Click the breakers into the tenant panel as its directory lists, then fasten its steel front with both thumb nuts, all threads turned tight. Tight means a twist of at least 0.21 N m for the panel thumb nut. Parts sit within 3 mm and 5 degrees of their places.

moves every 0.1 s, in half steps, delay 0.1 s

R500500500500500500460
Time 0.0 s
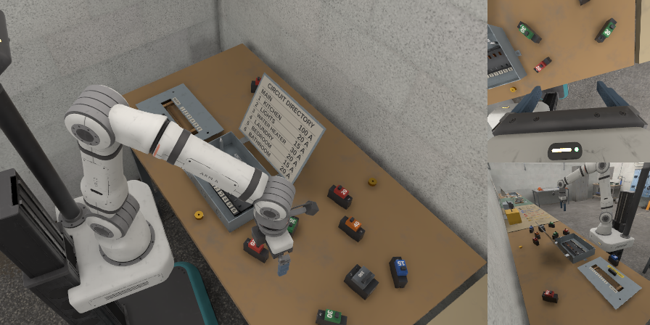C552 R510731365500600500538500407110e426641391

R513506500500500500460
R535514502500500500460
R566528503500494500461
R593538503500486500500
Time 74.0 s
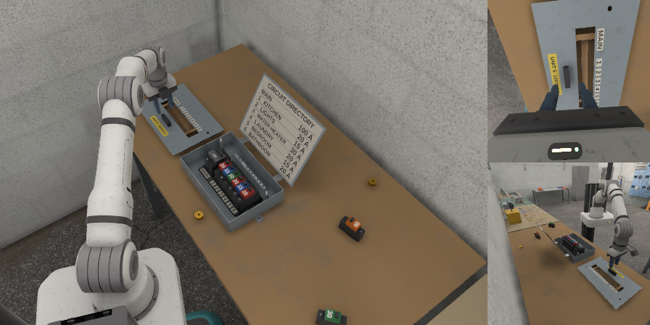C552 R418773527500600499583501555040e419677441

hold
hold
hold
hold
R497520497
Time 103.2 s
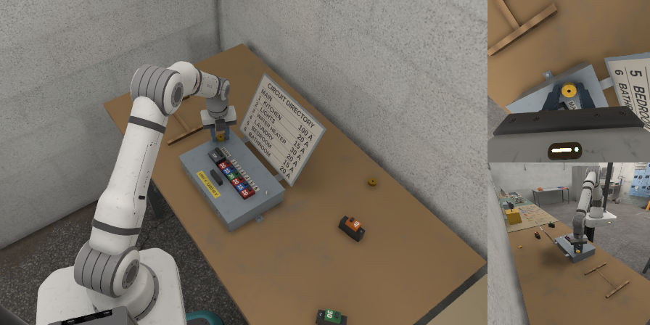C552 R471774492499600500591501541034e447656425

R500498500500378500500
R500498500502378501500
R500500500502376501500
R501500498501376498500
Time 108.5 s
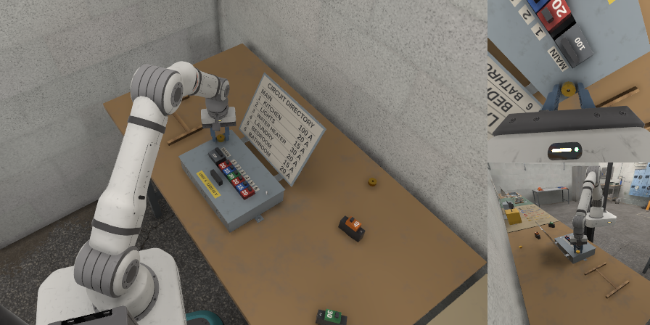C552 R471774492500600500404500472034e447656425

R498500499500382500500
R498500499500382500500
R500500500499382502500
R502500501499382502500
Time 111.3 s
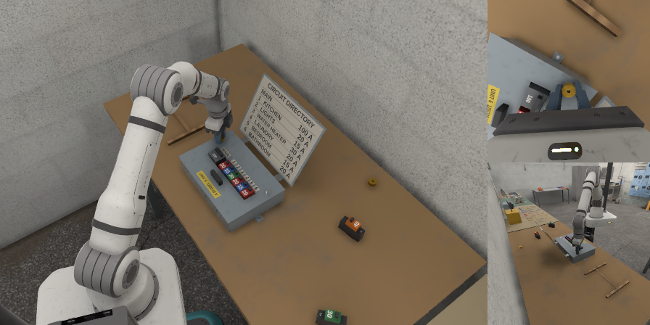C552 R471775492499600500555500583025e447656425

R500498500500622500500
R500498500500622500500
R498498499500620500500
R498498499500620500500
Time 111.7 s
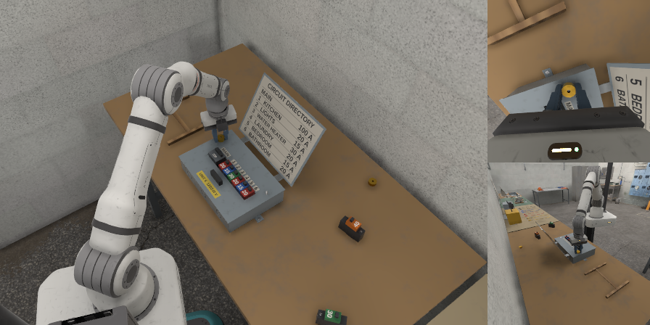C552 R471775492500600500599500511025e447656425

R498498499500622500500
R498498499500622500500
R498498499500622500500
R496498499500622500500
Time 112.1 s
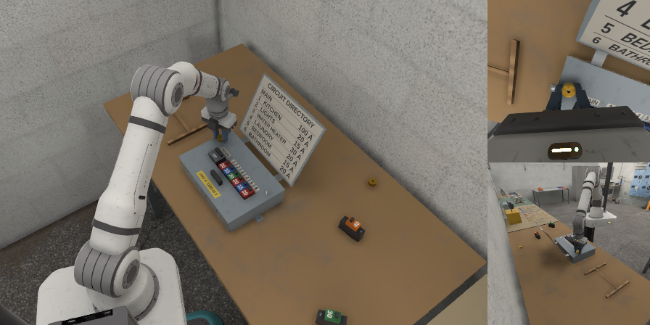C552 R471775492500600500572500430025e447656425

R496500499500620500500
R496500499499620502500
R496498501499622502500
R496498501500614500500
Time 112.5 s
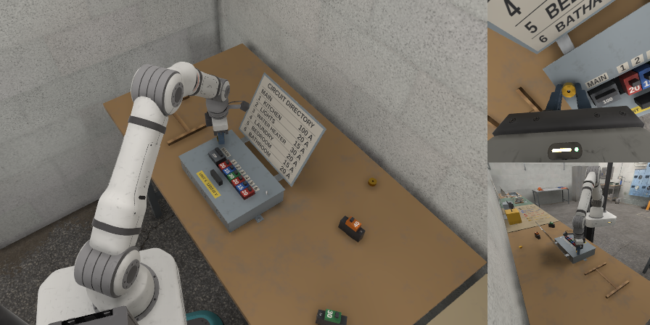C552 R471775492500600500492500400025e447656425

R496498501500572500500
R498498501500530500500
hold
hold
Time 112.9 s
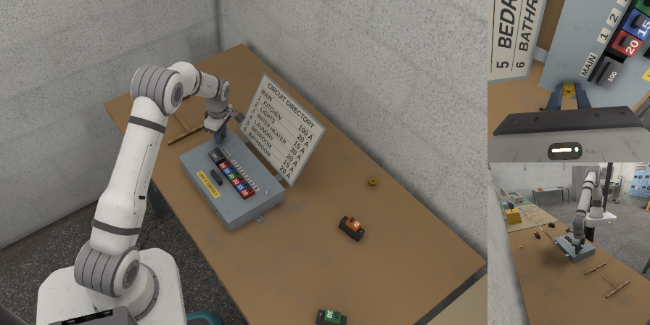C552 R471775492500600500452500412025e447656425

R498498501501504502513
hold
hold
R498500499500502500500
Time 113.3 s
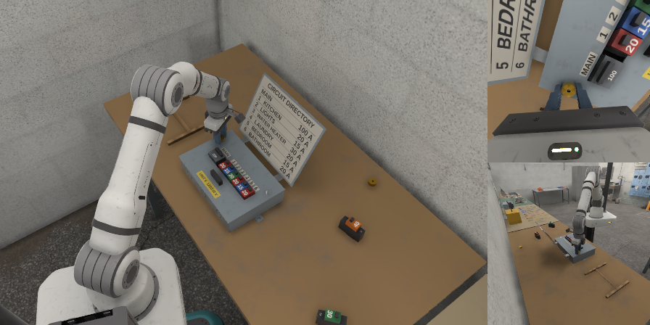C552 R471775492499600500451500413037e447655425

R501496498
R501476498
R499452496500500500526
R494436484
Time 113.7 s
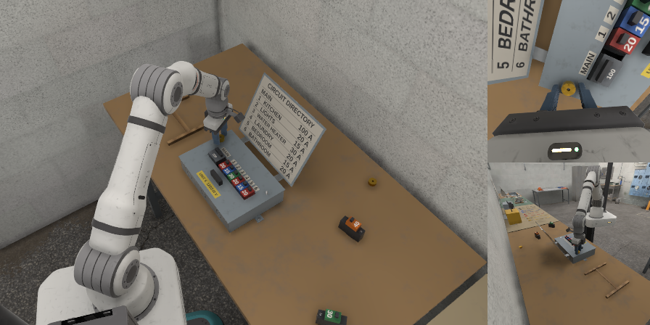C552 R471771492499600500451500413043e446653423

R486436464
R477450432
R466468404
R461484388
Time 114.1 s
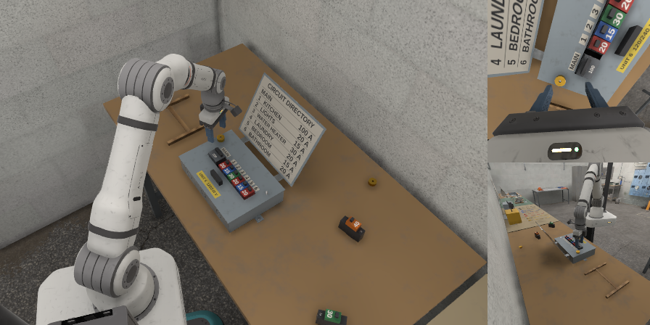C552 R467760482499600500451500413064e442640412

R456496384
R456504382
R456508382
R457510380
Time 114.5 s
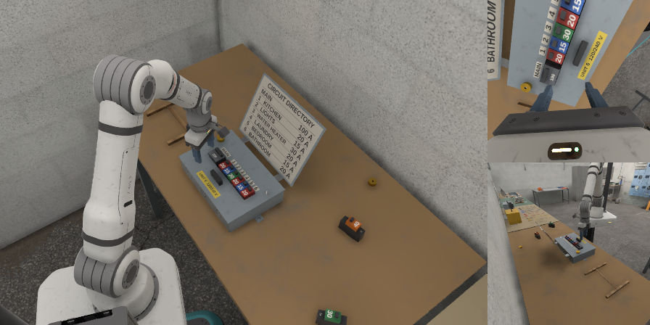C552 R458759457500600501451500413064e437629398

R458512383
R463512395
R466510410498500501500
R475508432
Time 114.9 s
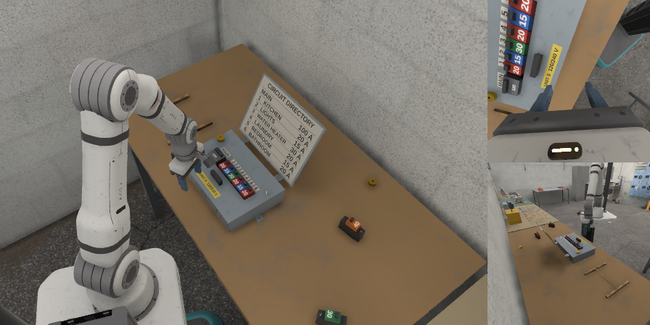C552 R450762434499600501451500413064e433622388

R483506453
R492502477
hold
R500500500
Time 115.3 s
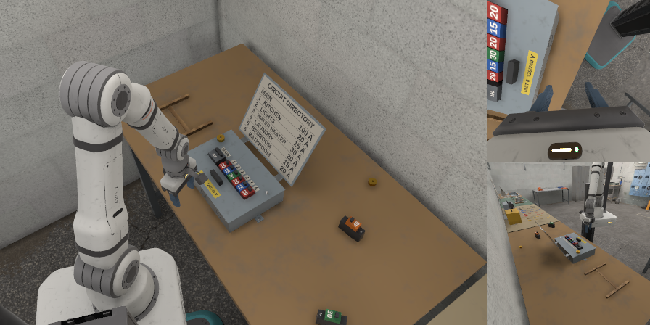C552 R446763426499600500451499413064e432621385

hold
B500500499
B500500489
B500500471
B500500451
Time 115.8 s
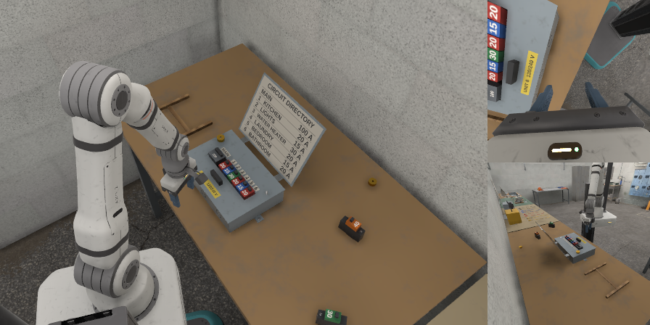C552 R447763425499600500450499414064e433621385

R502500499 B500500437
B500500435
B500499445
B501498462
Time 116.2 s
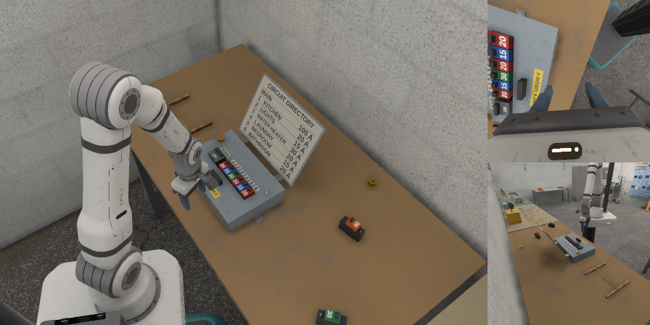C552 R457763421499600500440499420064e439621383

R499500502 B507498469
B516498465
B527497455
B535498443
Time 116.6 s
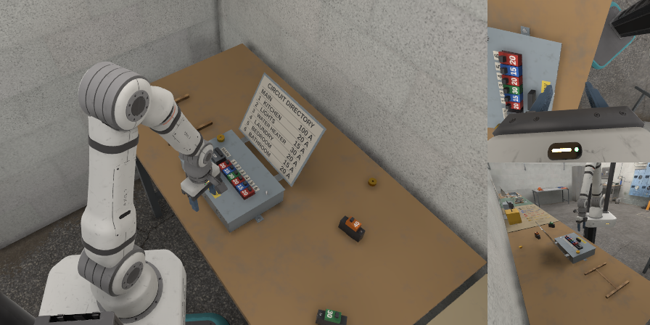C552 R464762423499600500434499425064e443621388

B542497431
B545496422
B545496420
R501500498 B540496423
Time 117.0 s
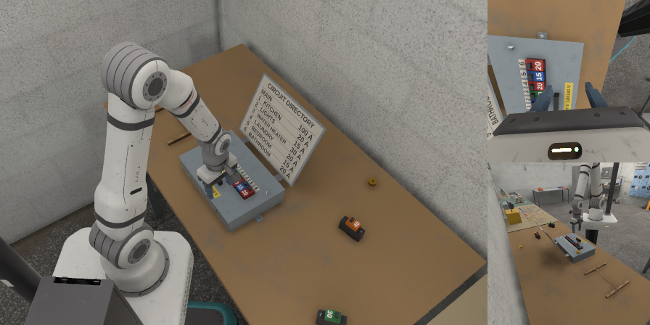C552 R478763434499600500424499435064e451621402

B535494435
B526492454
R502500501 B515492476
R496498499
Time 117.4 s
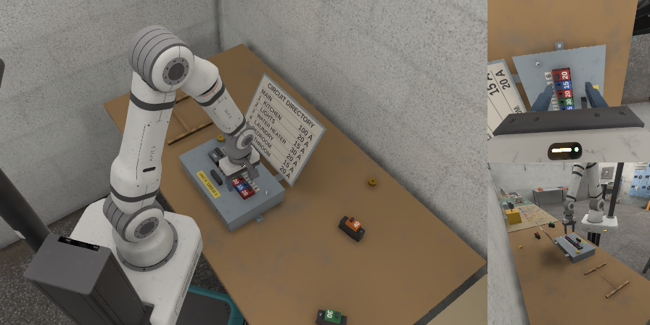C552 R491763437499600500413499450064e458621409

hold
hold
R499500502
hold
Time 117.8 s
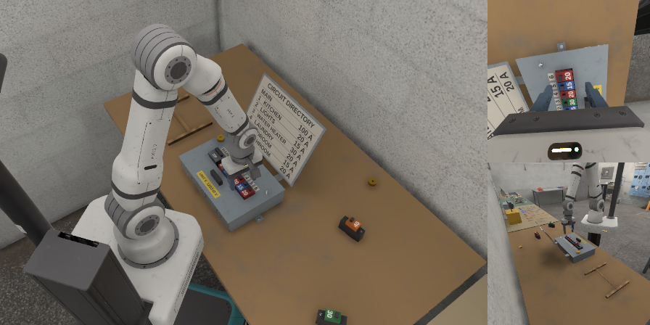C552 R491763437499600500413499450064e458621409

hold
hold
R523500494500496500486 B500500500
R550500488500490500500
